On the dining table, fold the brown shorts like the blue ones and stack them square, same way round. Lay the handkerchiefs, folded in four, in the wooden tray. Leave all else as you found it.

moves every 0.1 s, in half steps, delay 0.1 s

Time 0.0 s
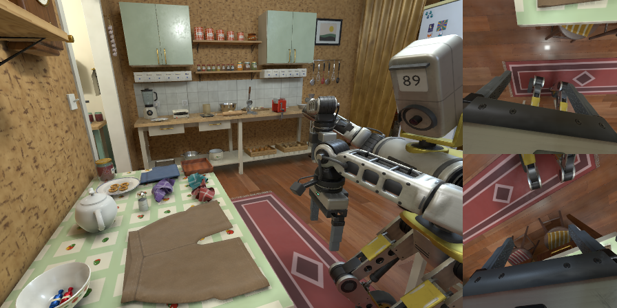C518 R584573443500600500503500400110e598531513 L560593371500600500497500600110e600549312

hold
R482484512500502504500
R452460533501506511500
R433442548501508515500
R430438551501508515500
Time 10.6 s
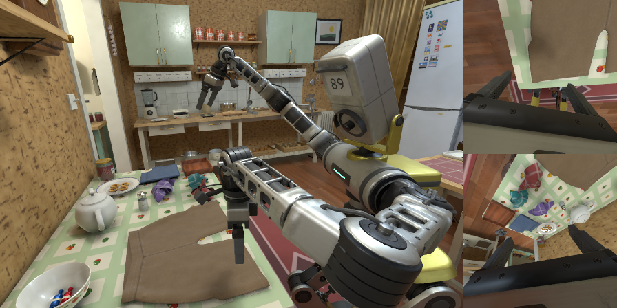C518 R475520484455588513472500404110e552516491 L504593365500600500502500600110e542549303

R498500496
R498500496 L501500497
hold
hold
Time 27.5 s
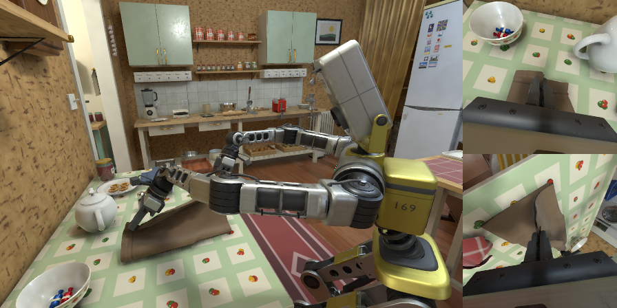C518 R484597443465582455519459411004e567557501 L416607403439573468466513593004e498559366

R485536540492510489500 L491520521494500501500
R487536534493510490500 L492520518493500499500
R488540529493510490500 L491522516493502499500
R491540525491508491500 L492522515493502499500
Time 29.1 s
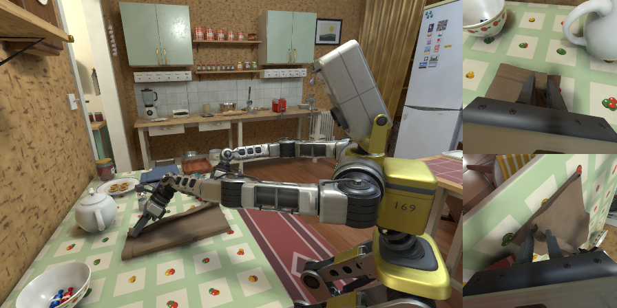C518 R479618457472579446504444417025e566573499 L413619411439570462466520592025e503571390

R495492516510504501500 L496496518511500503500
R494494522512506501505 L496496522511500503505
R492494523513508500500 L494496526512502505500
R492494523513508500505 L494498526512502505505
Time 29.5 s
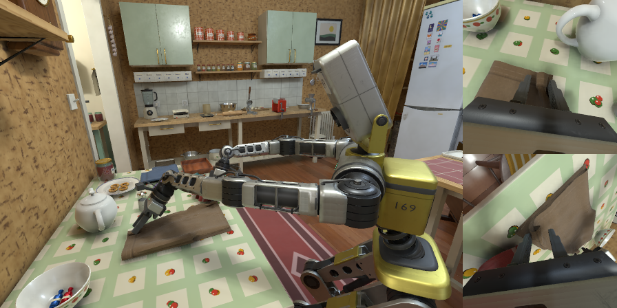C518 R478617461470583453502451413035e566571500 L412618415438571467465513593035e504570391

R493494520513508500500 L493496524514500504500
R494494522513510500503 L494494526513500502500
R494488523513512500500 L497490529511500503500
R496482527512514498500 L500486530511500503505
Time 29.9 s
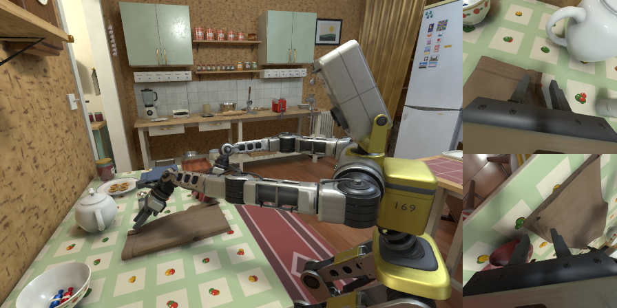C518 R477615465468587464495460409043e565567499 L411617421436572474466503594040e506571396

R497476529512514498500 L501480531512500505500
R498474526514514497507 L503478530509502504505
R501472522513516495500 L509470516500508496500
R501468518514518492505 L518462499492516486505
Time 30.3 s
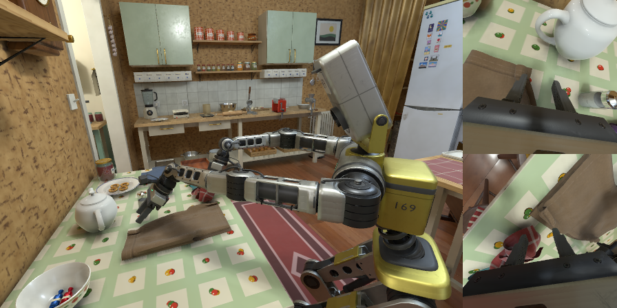C518 R476610471466591476484469406050e565562499 L411613427434572480467496594050e507569398

R502464517513520491500 L526456493488522482500e477454440
R501462515513520491505 L528454489488524482505
R502460517515520490500 L529452491487522480500
R504462516515520490500 L527454492487522480500
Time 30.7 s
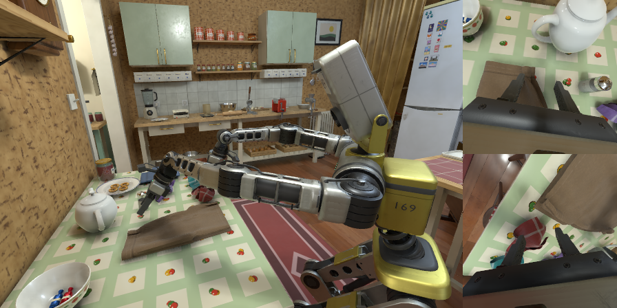C518 R477603475470595489469480407060e564555496 L417603426440578483482508598060e502561387

R507470517508522493500 L534466479488524482500
R511484521502524495500e507478501 L543482458491526484500
R514490522498526496500 L552490445493528483500
R516490521496526497500 L557492442495528482500
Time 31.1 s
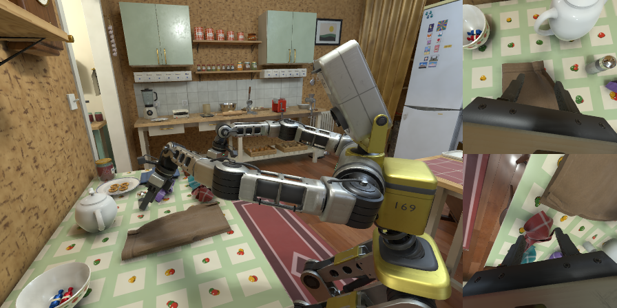C518 R479597479474597499453486413060e563549492 L425597420448584486502517598060e500554375

R519490522496528497500 L557492442495528482500e507482399
R517490523496528497500 L558492439495530482500
R519490522496528497500 L558490439495530482500
R517490523496528497500 L558492439495530482500
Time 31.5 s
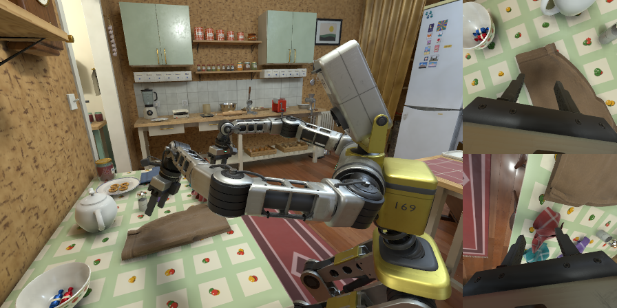C518 R482595483476597501436485425060e566547496 L437595407456590493526520595060e500551353

R517490523496526497500 L559492441494530480500
R517490523496526497500 L558492439492528481500
R519490522496528497500 L558490439493528483500
R519488522498528496500 L558490439495530482500
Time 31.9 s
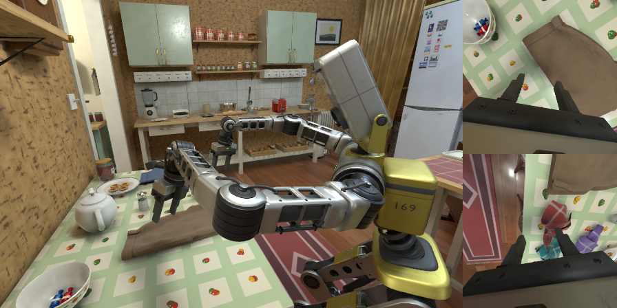C518 R486593488478597503422484440060e569545499 L449593394467594497548520586060e504552336

R518488520498528496500 L558490439494530480500
R516490521496528497500 L558490439494528480500e532502446
R517492523496526497500 L558490439493528483500e535502447
R519490522496526497500 L558490439493530483500
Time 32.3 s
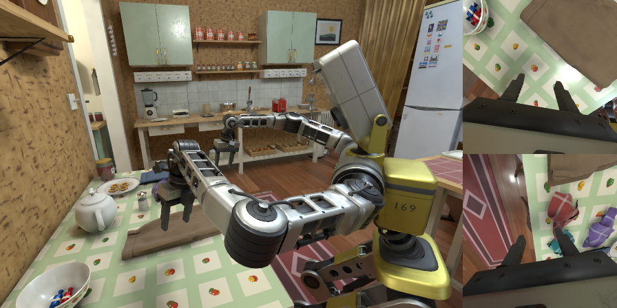C518 R490591493481598505411485458060e571543501 L461591380479598499568515572060e510553323

R519488522496528497500 L557490437494530480500
R517490523496528497500 L557490437495528482500
R513492516499520498500 L543492454495522487500
R506496506 L521496480
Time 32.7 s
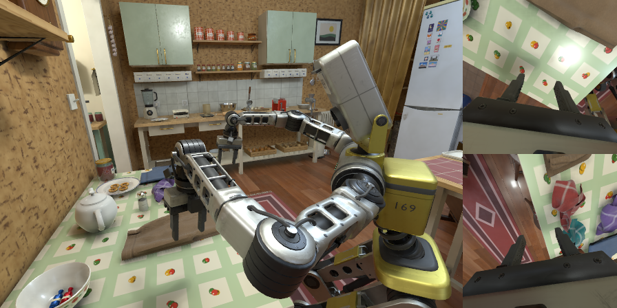C518 R494588497484598506404486477060e574541504 L473589367490599498583509555060e518556313

R501500502500502500500
hold
R500500500
R501500502 L498500501
B500500501
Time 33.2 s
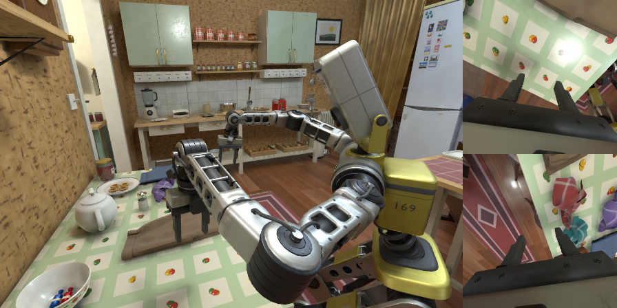C518 R494588497484598507403486479060e574541504 L475588366492600498584508553060e519556311

R502500504 L499500503 B500500503
L497500504 B500500505
R502500504500502500500 L498500505500502500500 B500500506
R506500506 L498500508 B500500507
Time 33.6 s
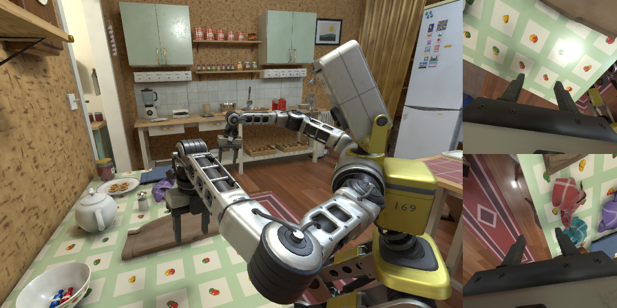C518 R494588497484598507404486478060e574541504 L475588365492600497584508554060e519556311

R508500511500502500500 L497500511500502500500 B500500508
R509500513500502500500 L496500514500502500500 B500500510
R509500513500504500500 L495500516500504500500 B500500512
R510500515500504500500 L494500519500504500500 B500500513
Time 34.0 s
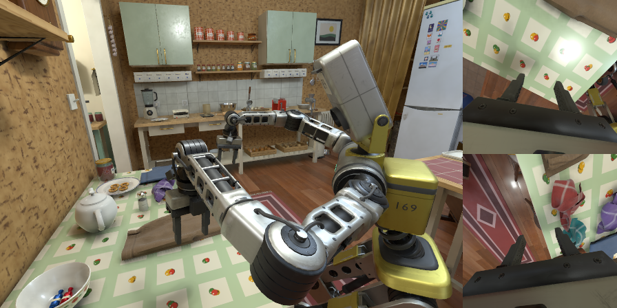C518 R493588496484598506404486477060e573541505 L475588364492600497584508554060e520555310

R514500517500504500500 L493500520500504500500 B500500514
R517500523500506500500 L493500524500506500500 B500500515
R518500525500506500500 L494500526500506500500 B500500516
R518500525500506500500 L492500527500506500500 B500500517
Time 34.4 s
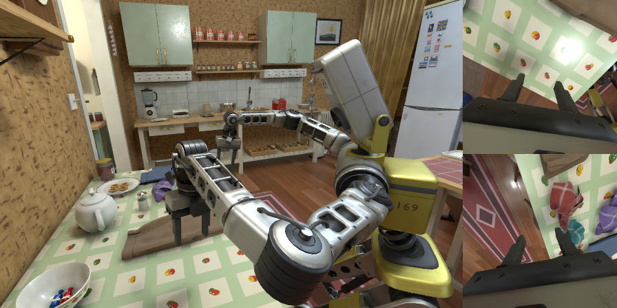C518 R492588495484598506404485477060e571540507 L475588363492600497583508555060e522554310

R520500525500506500500 L489500531500506500500 B500500518
R522500529500506500500 L490500533500506500500 B500500519
R523500531499508498500 L489500533500508500500 B500500520
R523500531499508498500 L489500533500508500500 B500500521
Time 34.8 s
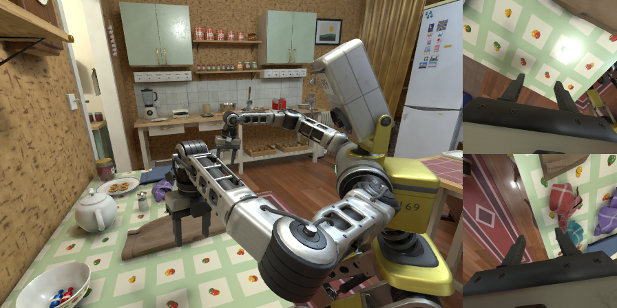C518 R492588494483598506404485476060e570540509 L476588362492600497583508556060e523553309

R524500532500508500500 L488500536500508500500e485486522 B500500522
R526500536500508500500 L487500539501508502500 B500500523
R526500536500508500500 L488500541501508502500 B500500523
R527500538502510499500 L487502543500508500500 B500500524
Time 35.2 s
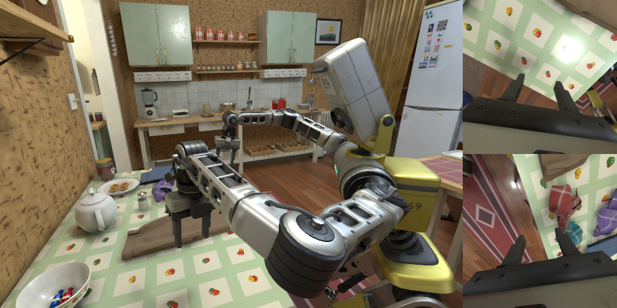C518 R491588494483598506404485475060e569540512 L476588361492600497582509556060e525550309

R530500538502510499500e531494524 L486500546500510500500 B500500524
R531500540500510500500e532494526 L486500546500510500500 B500500525
R531500540500510500500 L485500544500510500500 B500500525
R529500541500510500500 L485500544500510500500 B500500525
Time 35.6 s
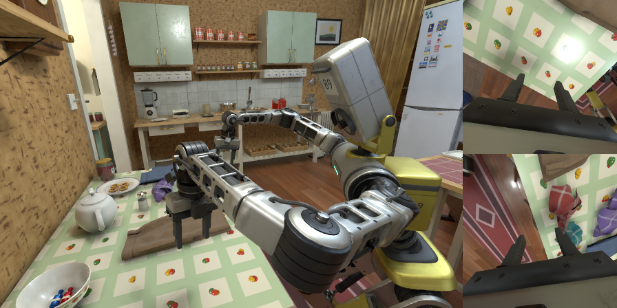C518 R491588493484598506404486475060e567539514 L476588361492600497582509556060e527549310

R530500543500510500500 L486500546500510500500 B500500525
R532500542500510500500 L485500549500510500500 B500500525
R532500542499510498500 L484500547500510500500 B500500525
R532500542499510498500 L484500547501510502500 B500500525
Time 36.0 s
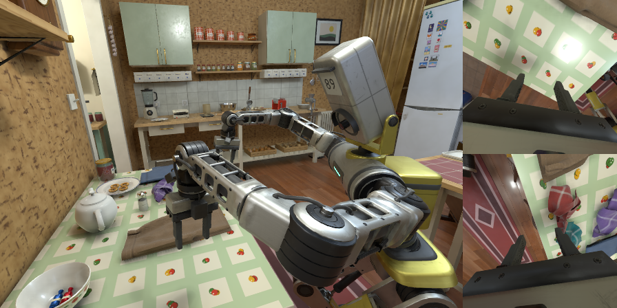C518 R491588493483598506404485475060e566540517 L476588361492600497582508556060e529548311

R530500543500510500500 L484500547501510502500 B500500525
R530500543500510500500 L484500547500510500500e478490539 B500500525
R532500542500510500500 L484500547500510500500e480488538 B500500524
R531500540500510500500 L486498546500510500500 B500500524
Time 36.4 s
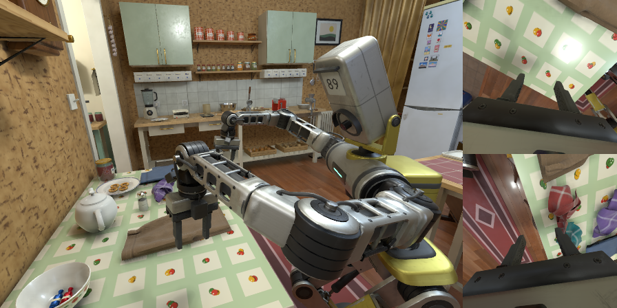C518 R490588493484598506404486475060e565542519 L476588361492600497582508556060e531547313

R531498540500510500500 L486500546500510500500 B500500523
R529500541502508499500 L485500544500510500500 B500500522
R529500541502508499500 L485500544500508500500 B500500522
R529500537500510500500 L486500542501508502500 B500500521
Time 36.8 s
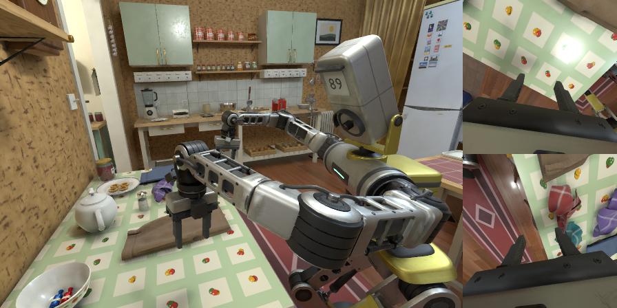C518 R491588494484598506404486475060e564544522 L476588361492600497583508556060e533546315

R528500535500510500500 L488500541501508502500 B500500520
R526500536500508500500 L487500539500508500500 B500500519
R525500534500508500500 L487500539500508500500 B500500519
R523500531500508500500 L488500536500508500500 B500500518
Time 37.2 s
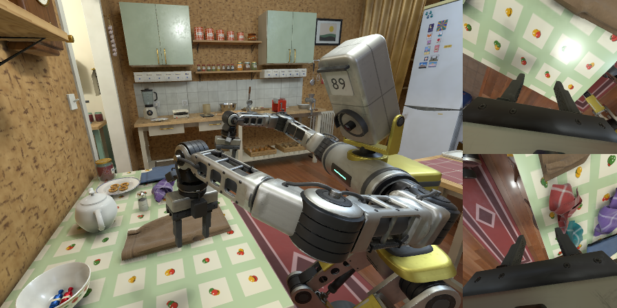C518 R491588494483598506404485476060e564546523 L476588362492600497582508556060e535546318

R523500531499508498500 L489500535500508500500 B500500516
R522500532499508498500 L490500533500508500500 B500500515
R521500530500506500500 L490500533500506500500 B500500514
R520500524500506500500 L491500530500506500500e492492527 B500500513
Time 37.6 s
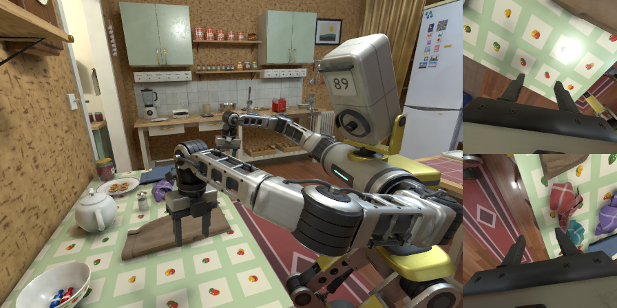C518 R492588495484599506404486477060e563549524 L475588363492600497583508555060e536546321

R517500523500506500500e522504511 L492500527500506500500 B500500511
R516500521 L492498523501506502500 B500500510
R515500519500504500500 L494500522 B500500509
R514500517 L494502519500504500500 B500500507
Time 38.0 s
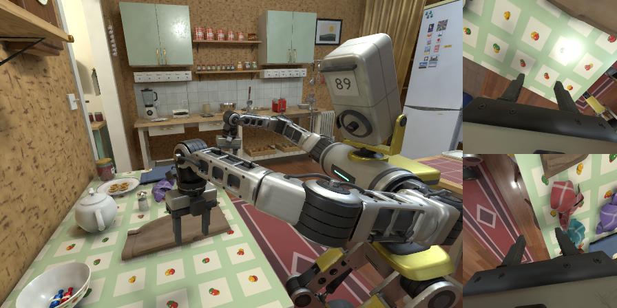C518 R493588496484598506404485477060e564551525 L475588364492600497584508554060e537545323

R510500515500504500500 L494502519 B500500505
R509500513500504500500 L495500516500504500500 B500500504
R507500510 L497498511 B500500503
R506500506502502499500 L498500508500502500500
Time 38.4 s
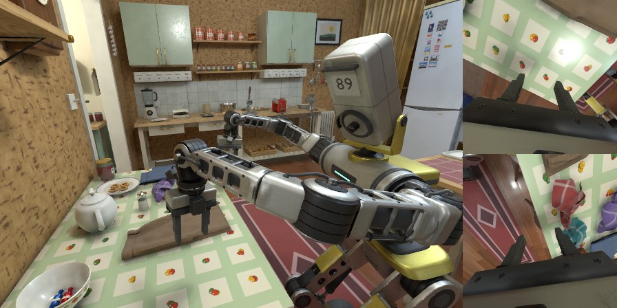C518 R494588497484598506404485478060e564553526 L475588365492600497584508554060e537545326

R504500507 L498500505
R503500505 L498500505
hold
hold
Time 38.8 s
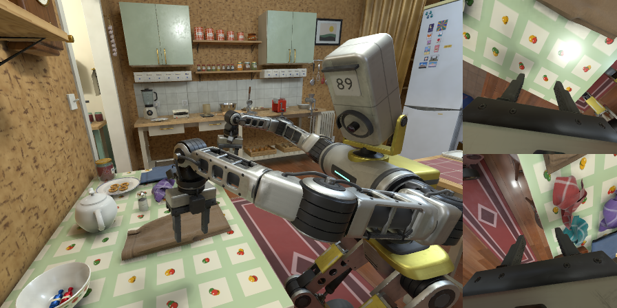C518 R494588498484598507403486479060e565553526 L474588366492600497584508553060e537545327

R495502496 L497502504
R475514470499498498500 L491514525508504502500
R454528443497496495503 L484528550516508505503
R441534429499496494500 L479536562519510506500
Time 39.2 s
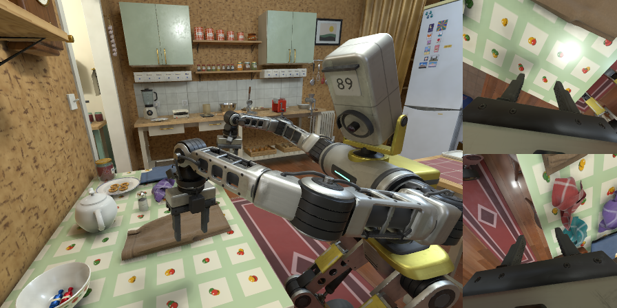C518 R492589496485599507403486478060e562552525 L474589369491600500585508552060e536546328

R441534428499496494500 L479536562520510507500
R441532428497496495500 L480534563522510506500
R442532427497496495503 L479534562522510506500
R441534428497496495500 L479534562520510507500
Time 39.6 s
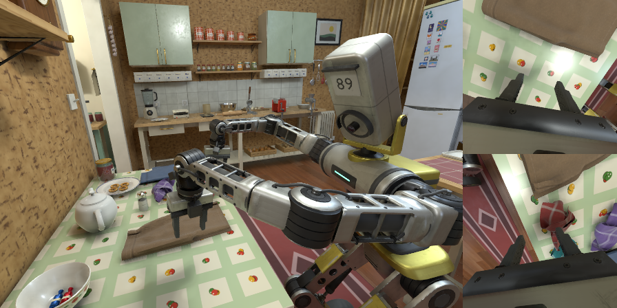C518 R480596481490599505403491475063e547547515 L470597382488598515588504547063e534553331

R441534428497496495500e436496428 L479534562520510507504e492526523
R441534428497496495500 L479532562520510507500
R443532428497496495503 L480532561520510507500
R443534428497494495500 L480532561520510507500
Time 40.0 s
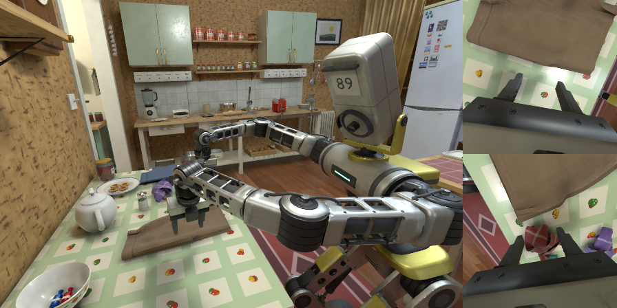C518 R467604466494600503404495473066e533547500 L465604395485594530591502541067e532559337

R441532429497496495500 L480532561519510506500
R444530435498496496500 L481530558519508506500
R449528439498496496500 L484530554519508506503
R463520456 L488520536514506504500
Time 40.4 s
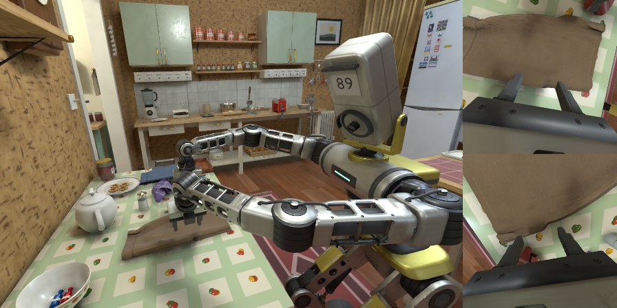C518 R454611451499600501405499470069e521553479 L461611408484588545594500534067e531566345

R482510480 L493508517
R496500500500500500500
R499498503
hold
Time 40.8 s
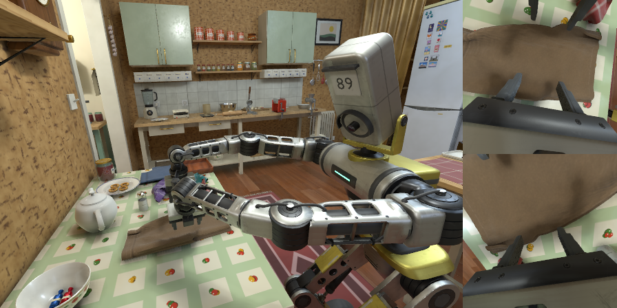C518 R449613445500600500405500469069e518557467 L460613413484585550595500531070e531569349

hold
hold
hold
R500502500 L500502500
R502510499 L500510500
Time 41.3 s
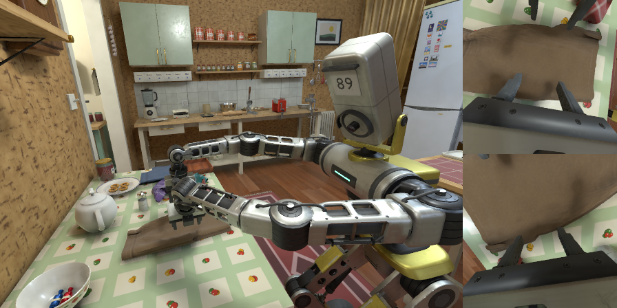C518 R449613445500600500405500469069e518557467 L460613413484585550595500532070e531569349

R501522497 L500518500
R501528497 L500524500
R502528495 L500524500
R503528496 L500524500
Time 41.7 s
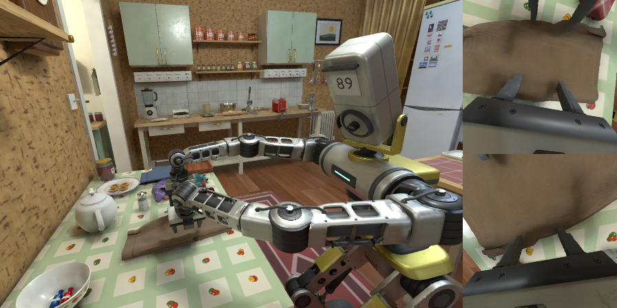C518 R450618445500600500405500469069e518559467 L460617413484585550595500531070e531571350

R501526497 L500522500
R500522500 L500518500
R500516500 L500516500
R500514500 L500514500
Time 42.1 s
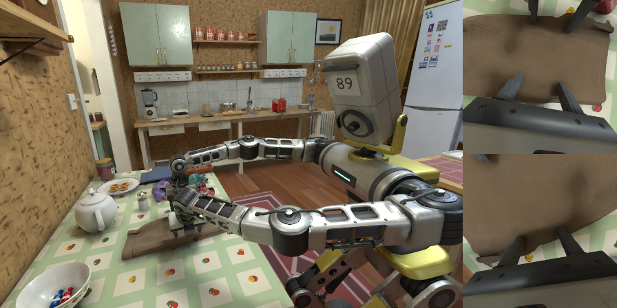C518 R450623444500600500405500469069e518561467 L460621413484585550595500532070e532573350

R499514498 L500514500
R499510498 L500508500
hold
hold
R500504500
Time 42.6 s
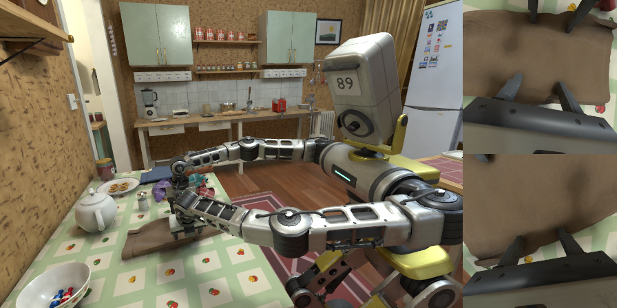C518 R450624444500600500405500469069e518562467 L460623413483585550595500532070e532575350

R500504500500500500493 L500504500500500500490
hold
R500504500500500500497
hold
hold
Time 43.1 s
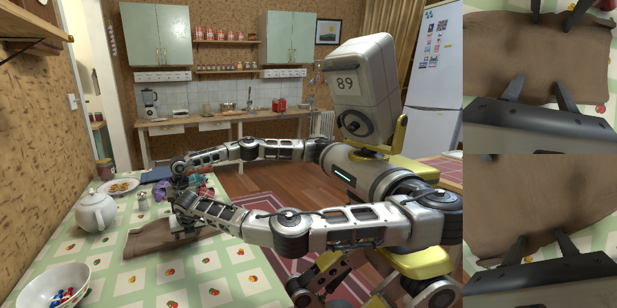C518 R450624444500600500405500469059e518562467 L460623413483585550595500532061e532575350

R500504500500500500493 L500504500500500500492
hold
hold
hold
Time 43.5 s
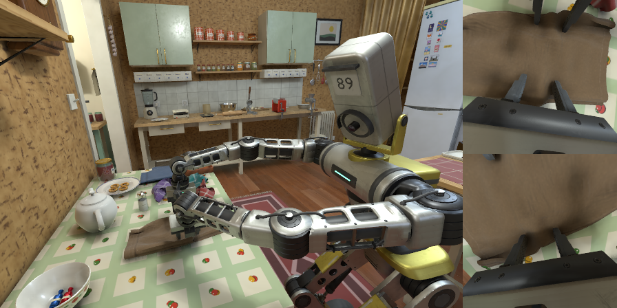C518 R450624444499600500405500469053e518562468 L460623413483585551595500532053e532575350

R500504500499500498490 L500504500499500498490
hold
hold
hold
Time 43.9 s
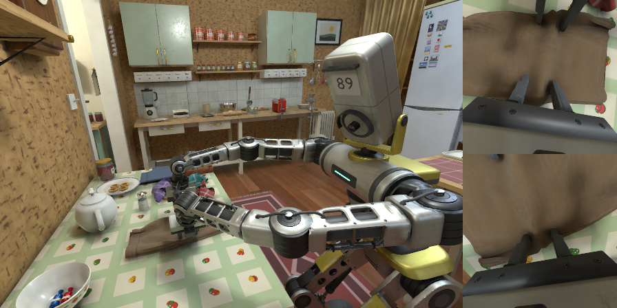C518 R450624444500600500405500469043e518562467 L460623413483585550595500532043e532575350

R500504500500500500492 L500504500500500500492
hold
hold
hold
R500504500500500500490 L500504500500500500490
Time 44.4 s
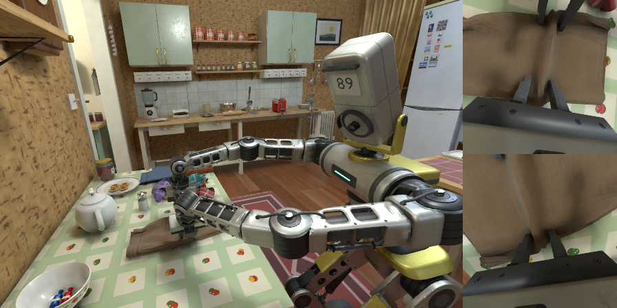C518 R450624444500600500405500469035e518562467 L460623413483585551595500532035e532575350

hold
hold
hold
R501506502502500499492 L500504500499500498492
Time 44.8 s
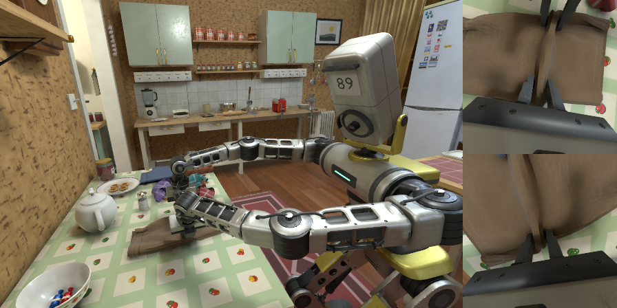C518 R450624444499600500405499469025e518562467 L460623413483584551595500532025e532575349

hold
hold
R501506502499500498500
R501506502499500498491 L500504500500502500491
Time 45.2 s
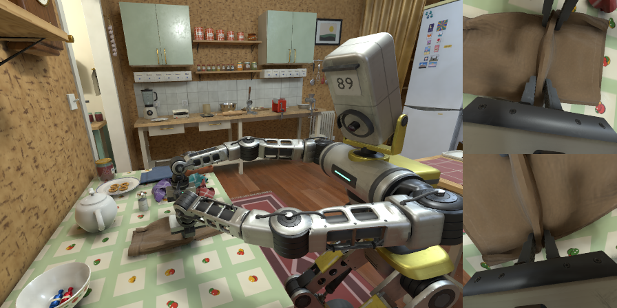C518 R450624444499600500405500469018e518562467 L460623413483585551595500532018e532575350

hold
R501506502
hold
R501506502502500499495 L499504498499498498494
R501506502502500499495
